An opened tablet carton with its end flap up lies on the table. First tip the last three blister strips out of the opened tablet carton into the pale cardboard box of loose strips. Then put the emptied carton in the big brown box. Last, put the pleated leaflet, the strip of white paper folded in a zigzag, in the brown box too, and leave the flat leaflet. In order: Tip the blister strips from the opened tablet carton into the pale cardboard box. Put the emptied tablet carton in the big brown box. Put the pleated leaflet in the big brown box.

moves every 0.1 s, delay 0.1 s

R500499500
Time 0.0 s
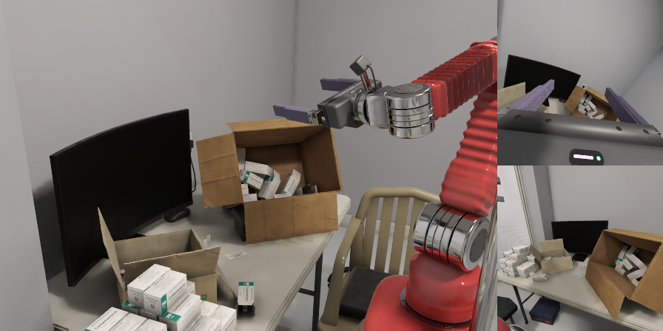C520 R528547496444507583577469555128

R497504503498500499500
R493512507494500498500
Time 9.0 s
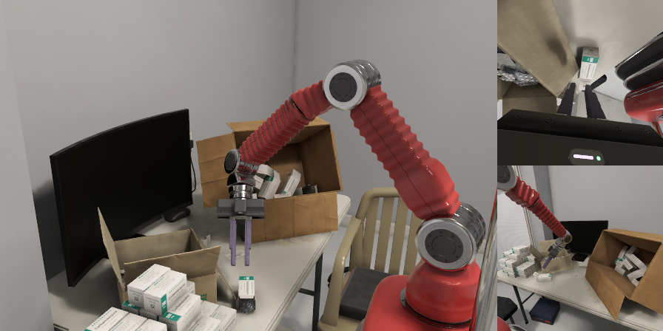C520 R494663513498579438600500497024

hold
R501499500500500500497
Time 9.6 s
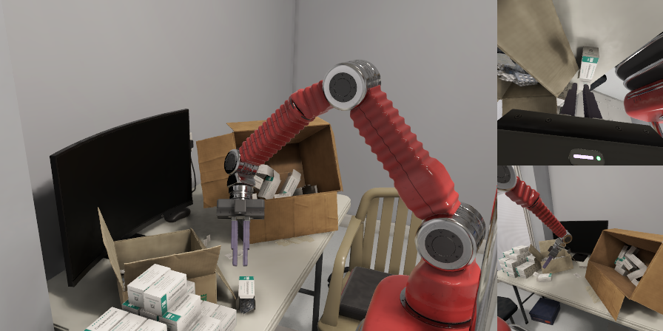C520 R494663513499579438600500497015

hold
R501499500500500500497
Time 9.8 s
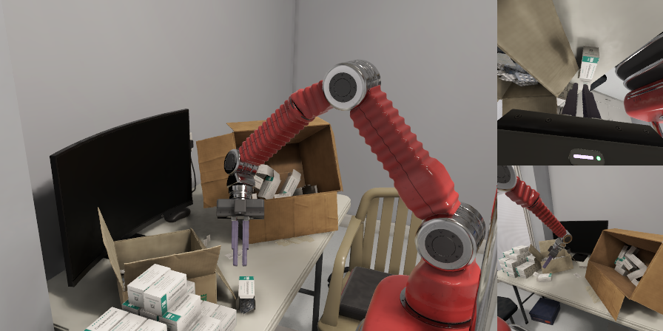C520 R494663513499579438600500497012

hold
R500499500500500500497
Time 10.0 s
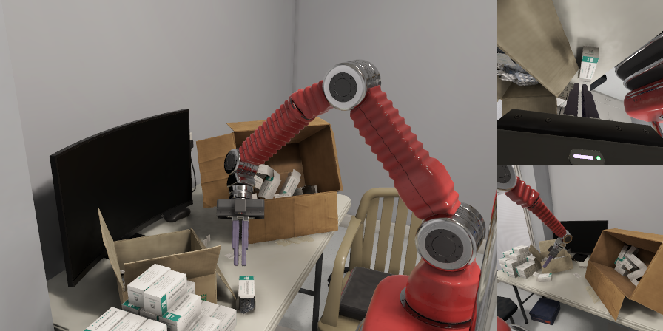C520 R494663513499579438600500497008

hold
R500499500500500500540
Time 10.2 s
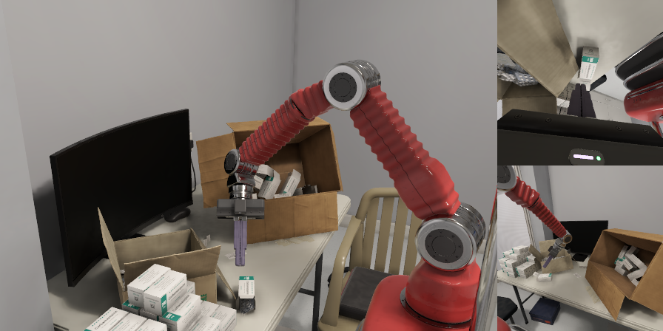C520 R494663513499579438600500497001

R501499500500500500540
R500499500500500500540
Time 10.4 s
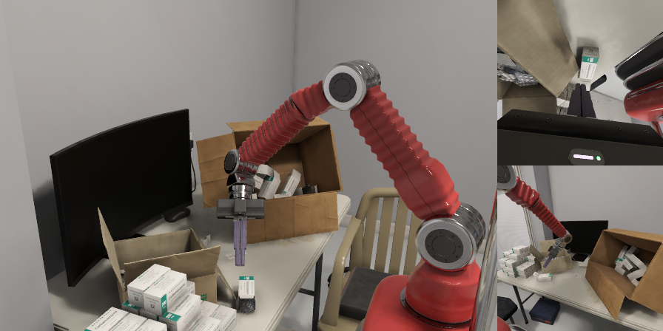C520 R494663513499579438600500497004

R500498500500500500540
R500498499500500500539
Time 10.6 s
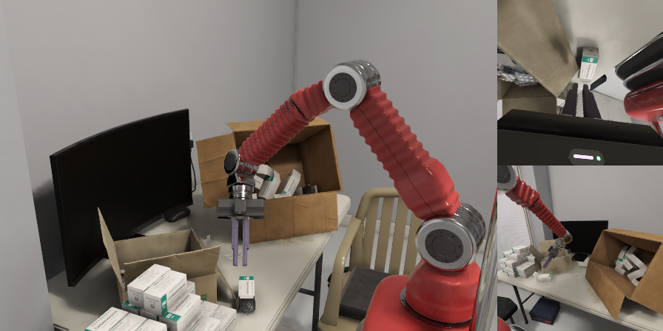C520 R494663513499579438600500497017

hold
hold
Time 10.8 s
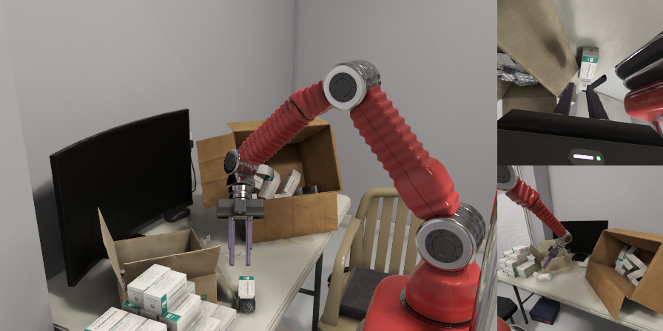C520 R494663513499579438600500497040

hold
hold
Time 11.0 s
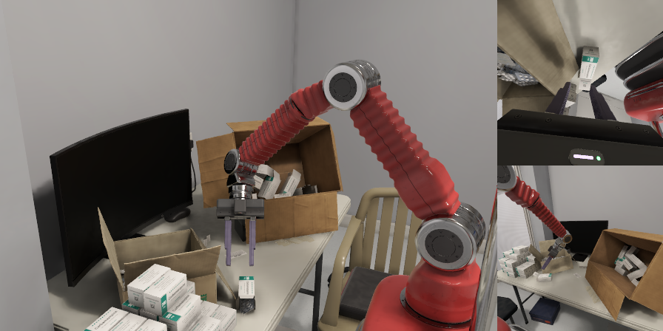C520 R494663513499579438600500497052

hold
R501501500
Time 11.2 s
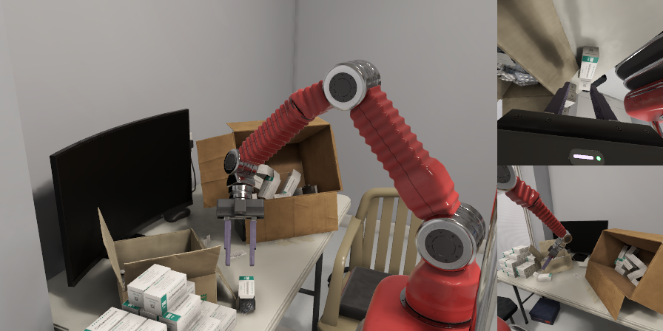C520 R494663513499579438600500497052

R505509500
R509518499500499500500
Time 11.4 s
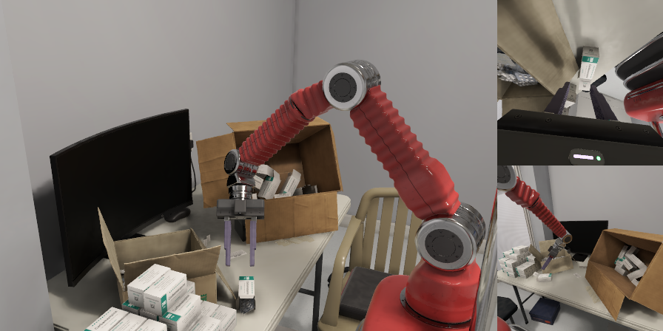C520 R494663513499579438600500497052

R511527498500498500500
R510531498
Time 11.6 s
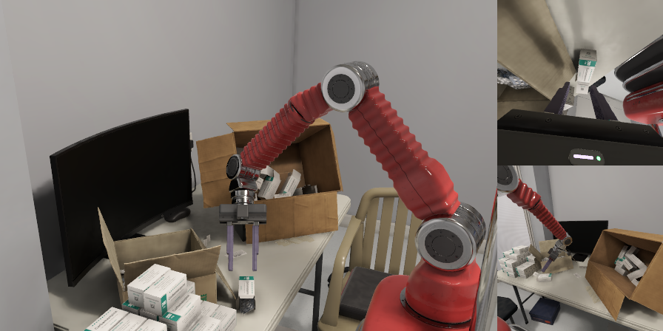C520 R497670513499579438600500499052

R507530499
R504525499
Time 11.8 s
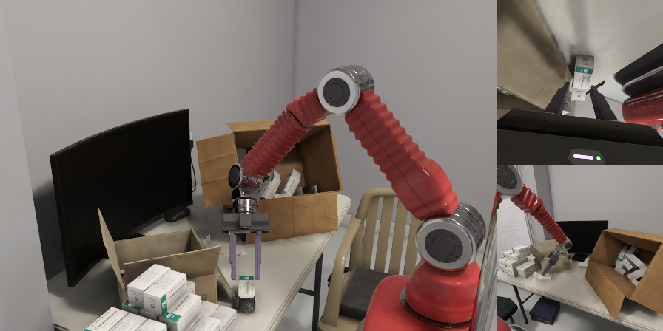C520 R499676512500579438600499499052

R503520499
R503515499
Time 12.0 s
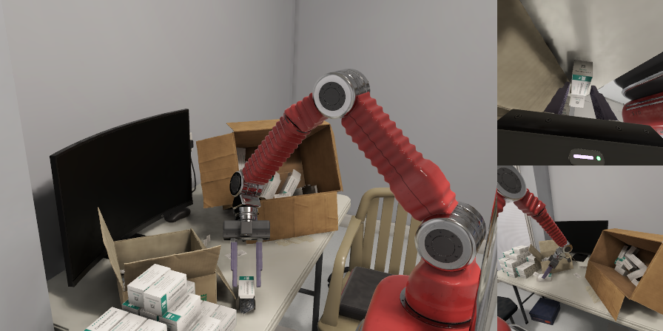C520 R499681512500579438600499499052

R502508500
hold
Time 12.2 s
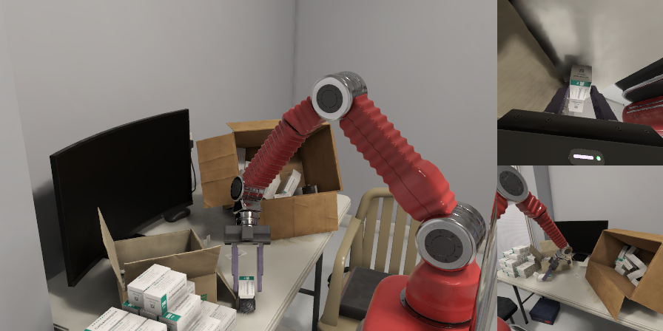C520 R500683512500579438600500499052

hold
R500499499500500500497
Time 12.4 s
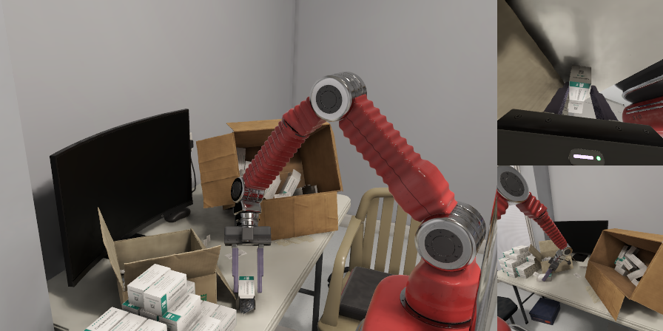C520 R500683512500579438600500499052

hold
hold
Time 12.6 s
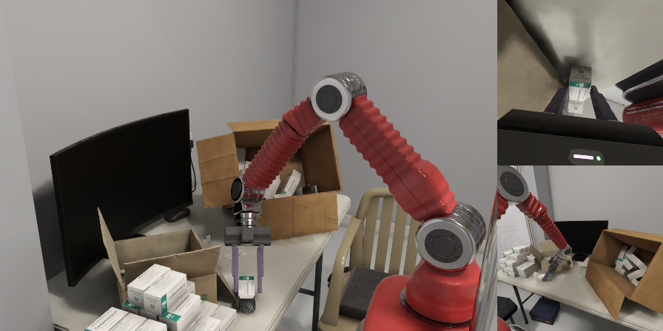C520 R500683512500579438600500499052

hold
R500499500500500500497
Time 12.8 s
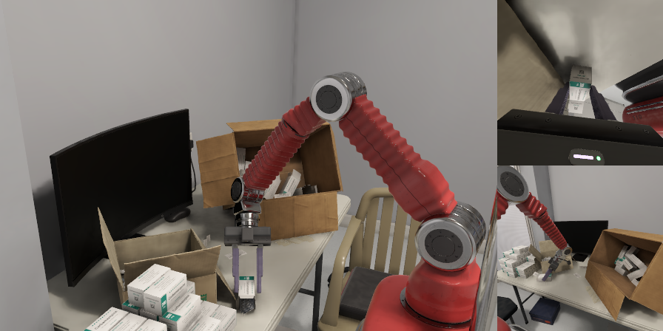C520 R500683512500579438600500499049

hold
R501499500500500500497
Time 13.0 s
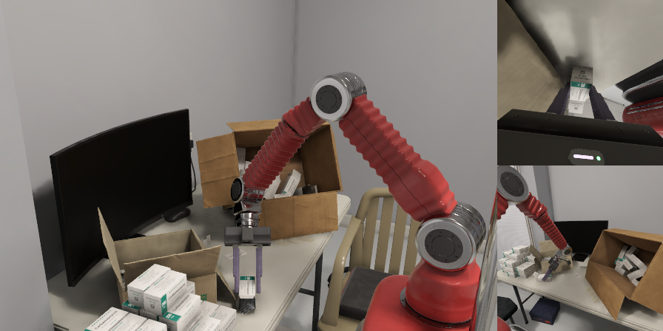C520 R500683512500579438600500499046

hold
R500498500500500500497
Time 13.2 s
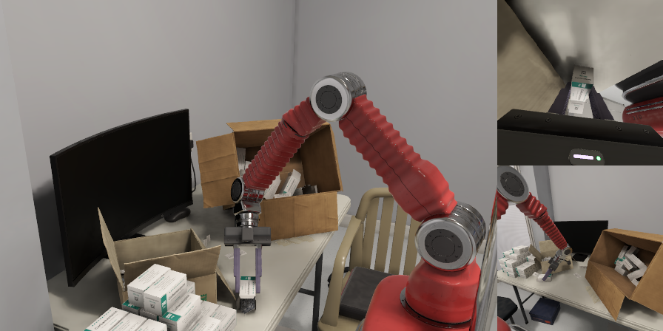C520 R500684512500579438600500499043

hold
R500497500500500500497
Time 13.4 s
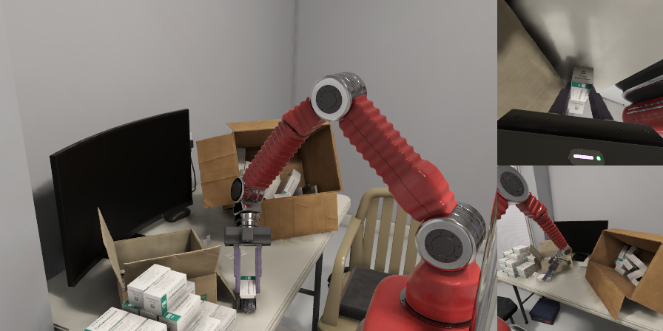C520 R500683512500579438600500499042

R499486500499500501500
R497473499496500501500
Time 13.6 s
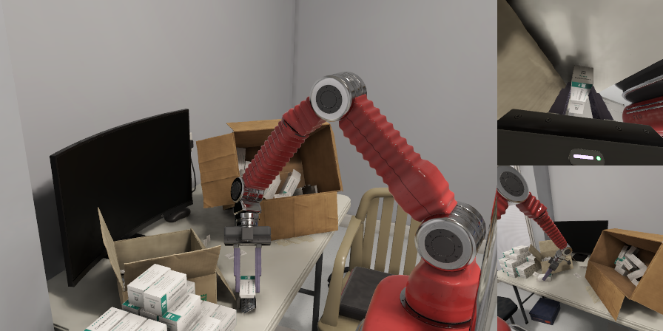C520 R500683512500579438600500499041

R493461499494500500500
R490457499492500500497
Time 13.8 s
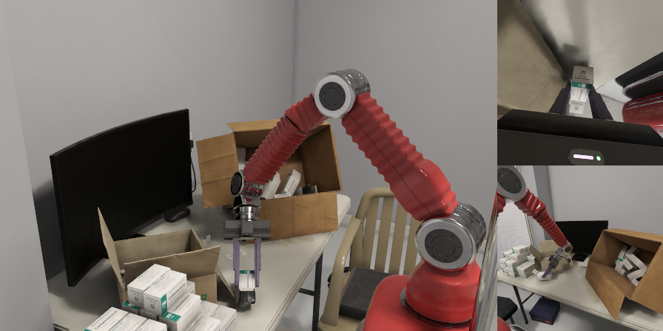C520 R498674512499576435600500499041

R490462499492500500500
R492472499493500500500
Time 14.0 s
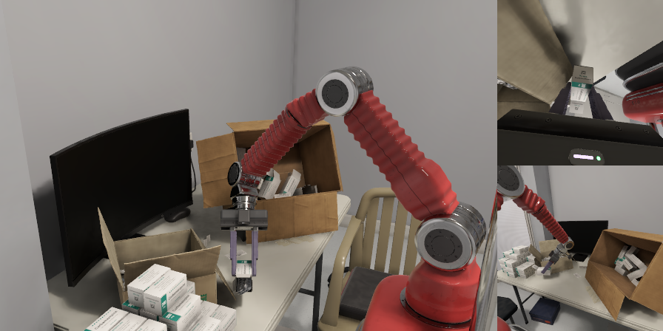C520 R496668512499573432600500499041

R495484500
R498493500498500500500
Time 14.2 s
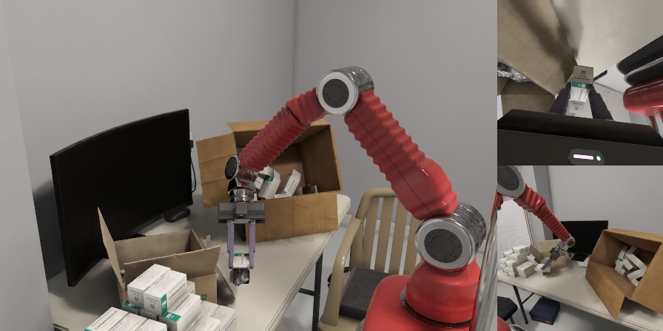C520 R495663511499570429600500499041

hold
hold
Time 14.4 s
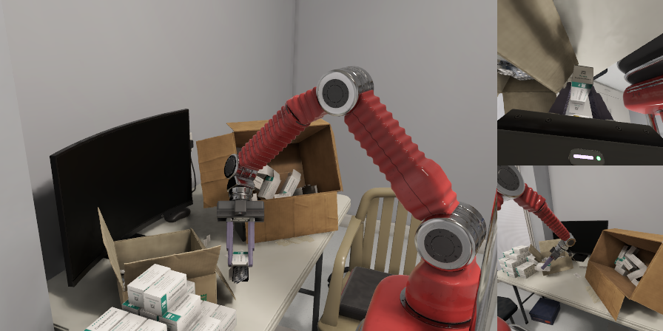C520 R495662512499570428600500499041

hold
hold
hold
